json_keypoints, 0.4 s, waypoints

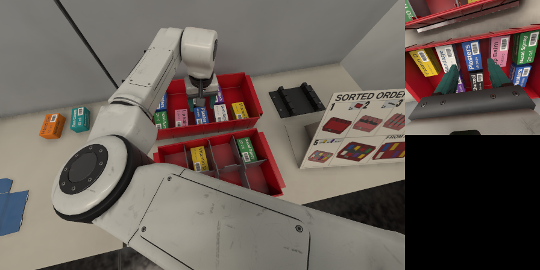R 811 34 939, -1 0 -100, 25 97 0, 63. Base. Head -24 65. Camera 498 170 1412, 39 -17 -90, -41 -91 0
{"arm": {"points": [812.1, 33.7, 1059.1, 800.5, -6.7, 939.2, 821.1, 74.1, 939.0]}, "base": [0.0, 0.0, 0.000], "head": [-0.421, 1.130]}

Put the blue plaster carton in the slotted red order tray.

{"arm": {"points": [820.9, 30.3, 995.3, 810.3, -10.2, 875.4, 831.2, 70.4, 875.3]}}
